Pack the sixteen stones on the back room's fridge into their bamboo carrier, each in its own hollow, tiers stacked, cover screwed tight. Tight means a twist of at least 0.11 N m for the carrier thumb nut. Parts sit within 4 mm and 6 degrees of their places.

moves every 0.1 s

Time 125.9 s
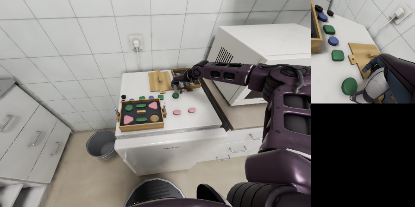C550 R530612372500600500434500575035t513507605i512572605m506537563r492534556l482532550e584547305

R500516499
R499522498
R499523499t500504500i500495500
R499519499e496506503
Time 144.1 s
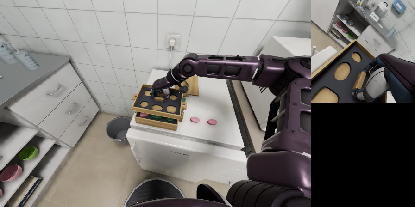C550 R504595337500600500402500522025t512514604i512565605m506538553r491535547l482535543e585541304

R500505498
R500505498
R499505499
R499505499
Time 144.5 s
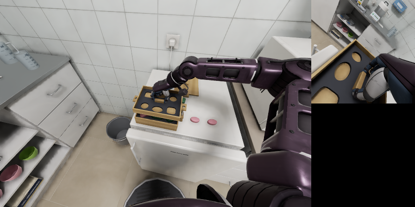C550 R504597337500600500402500522025t512514604i512565605m506538553r491535547l482535543e585542304

R499504499
R499504499
R499505499
R499505499
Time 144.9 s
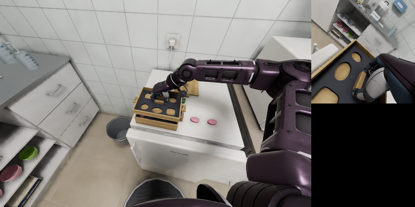C550 R504599337500600500402500522025t512514604i512565605m506538553r491535547l482535543e585543304

R499504499
hold
hold
hold
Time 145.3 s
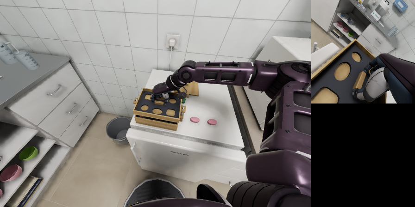C550 R504601337500600500402500522025t512514604i512565605m506538553r491535547l482535543e585544304

R499506499
R499514499t501517496i502482496
R499516499t501506499i501494499
R500511499t500499500i500501500
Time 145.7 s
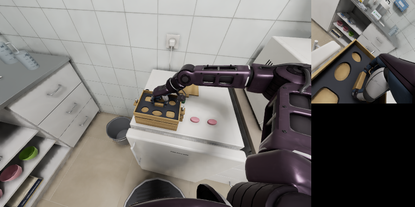C550 R504605337500600500402500522025t512513604i512565605m506538553r491535547l482535543e584546305

R499505498t500497500i500503500
Rt500496500i500505500
Rt500495500i500505500m500499504r500499503l500500502
Rt500498500i500502500m500499506l500499503
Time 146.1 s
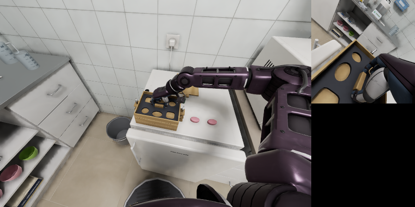C550 R504607337500600500402500522032t512509604i512570605m506537554r491535548l482535543e584547305

Rm500499506r500499506l500498505
R500493499m500500505l500499503e501495499
R500482499t500501500i501499500m500500504l500500503e503489497
R502469499t500496500i501504500r500500502e506485494
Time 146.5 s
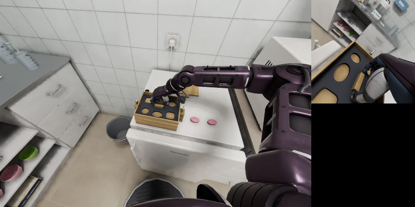C550 R504604337500600500402500522032t512508604i512570605m506536561r491534554l482533548e584545304

R508459499e510484490
R522463500l501500501e519489483
R541480501r500500501e527500476
R554498500e532508470
